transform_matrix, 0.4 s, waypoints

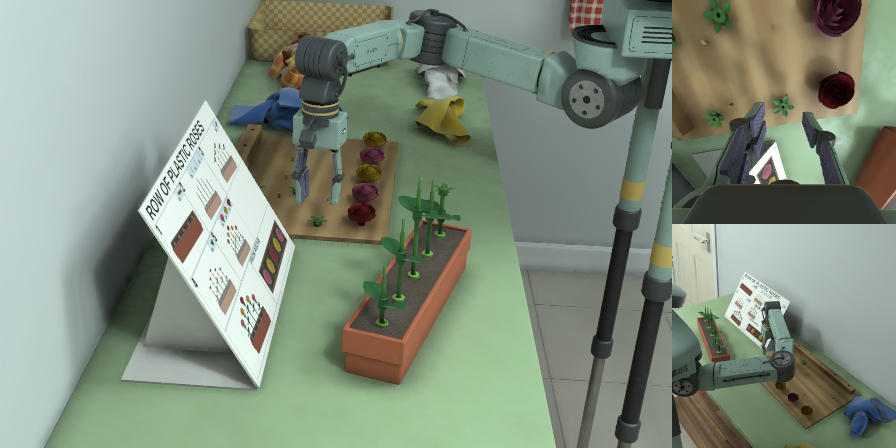R 720 118 77, 0 0 -100, -98 21 0, 48. Base. Camera 603 1711 806, 5 -89 -44, -100 -7 3
matrix: -0.214 -0.977 -0.003 0.720 -0.977 0.214 0.004 0.118 -0.004 0.004 -1.000 0.077; gripper: 0.048
base: 0.000 0.000 0.000

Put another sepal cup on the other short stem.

matrix: -0.264 -0.965 0.001 0.721 -0.965 0.264 0.002 0.118 -0.003 0.000 -1.000 0.033
